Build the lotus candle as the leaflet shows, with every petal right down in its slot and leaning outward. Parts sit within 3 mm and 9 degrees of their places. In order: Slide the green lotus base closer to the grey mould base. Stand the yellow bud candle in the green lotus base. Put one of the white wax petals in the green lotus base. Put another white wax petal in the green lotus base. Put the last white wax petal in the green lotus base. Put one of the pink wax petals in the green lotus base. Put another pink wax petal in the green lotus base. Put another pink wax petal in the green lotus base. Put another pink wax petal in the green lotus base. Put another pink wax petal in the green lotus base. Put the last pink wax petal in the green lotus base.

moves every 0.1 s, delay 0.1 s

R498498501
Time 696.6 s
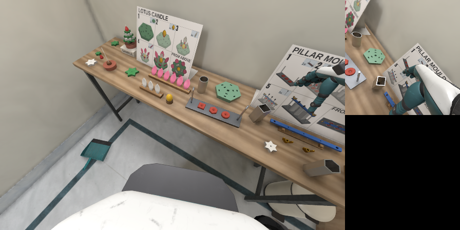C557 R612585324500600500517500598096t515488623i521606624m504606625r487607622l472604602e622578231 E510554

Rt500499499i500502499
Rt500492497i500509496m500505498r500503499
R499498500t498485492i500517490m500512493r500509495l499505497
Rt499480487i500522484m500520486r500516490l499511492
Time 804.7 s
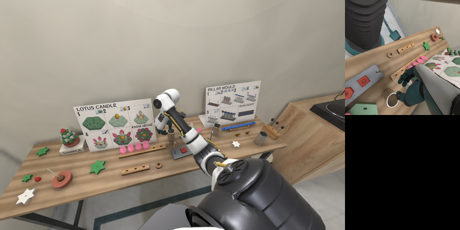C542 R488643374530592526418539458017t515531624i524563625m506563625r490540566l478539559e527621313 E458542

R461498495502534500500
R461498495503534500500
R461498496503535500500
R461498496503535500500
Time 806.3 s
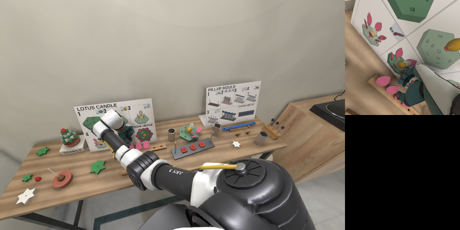C542 R435664366532590470473539588017t515531624i524563625m506563625r490540566l478539559e478608298 E458542

R501507495
R500503497
R500500498
hold
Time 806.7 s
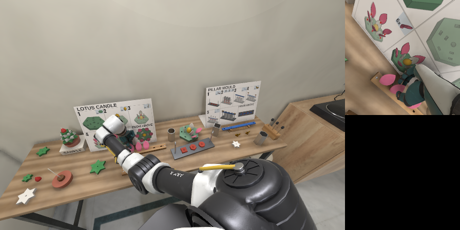C542 R435668365532590471473539588017t515531624i524563625m506563625r490540566l478539559e478609297 E458542

hold
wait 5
R500499499t500505500i499496500m500496500
R500499500
Rt500505500i500496500m500496500
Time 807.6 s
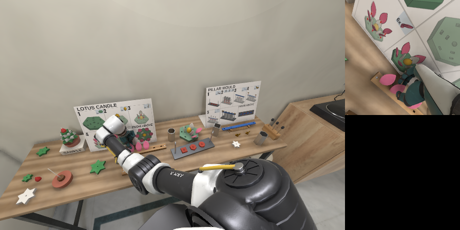C542 R435668365532590471473539588013t515533624i524561625m506561625r490540566l478539559e479609297 E458542

Rt500505500i500496500m500496500
Rt500504500i500496500m500496500
Rt500504500i500496500m500496500
Rt501500500i500495500m500495500
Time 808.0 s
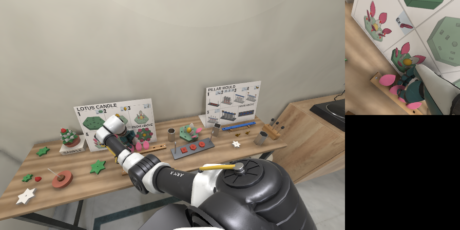C542 R435668366532590471473539588004t515538625i524557625m506557625r490540566l478539559e479609298 E458542

Rt501504499i500499500m500499500
Rt501510496i499497498m499498498r500501498l501500499
Rt501517494i498495497m499496497r500500497l501500497
Rt502516494i498493497m499494497
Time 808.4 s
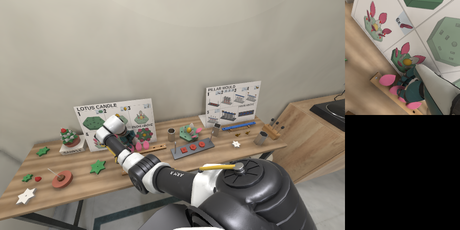C542 R435668366532590471473539588002t515539624i524556625m506556625r490540565l479539559e479609298 E458542

Rm500493497r500500497
Rt502514495r500500497l500500498
Rl500500498
Rr500500497l500501498
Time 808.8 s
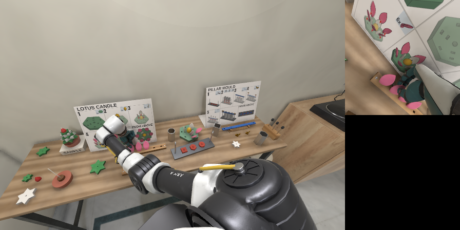C542 R435668365532590471473539588001t515540624i523556625m506556625r490540561l479539555e479609298 E458542

R500496500
R500494501r500501497l500501498
R499489502
R499483502
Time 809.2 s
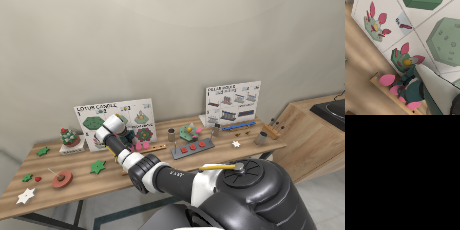C542 R435667366532590470473539588001t515540624i523556625m506556625r491540558l479541553e478609298 E458542

R499473504r499501499l500501498
R500464504500499500500
R505452507500495500500
R513446509500488500500r500501499
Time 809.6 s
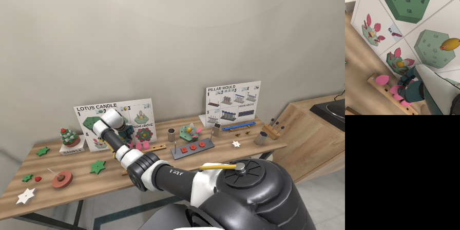C542 R435655368532590471471538588001t515540624i523556625m506556625r490541557l478542551e478607300 E458542

R525453510499478500500
R536465509499470499500
R541478507499467499500
R543487505499466499500
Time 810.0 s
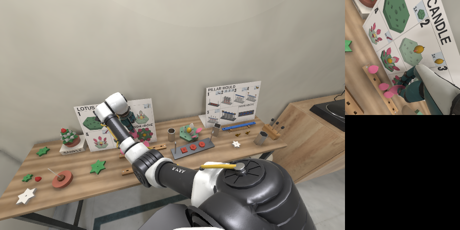C542 R447637373540590484443539573001t515540624i523556625m506556625r490542556l478542551e485611303 E458542

R543494503499466499500
R543497503500466499500
R543498503500466499500
R544498503500466499500
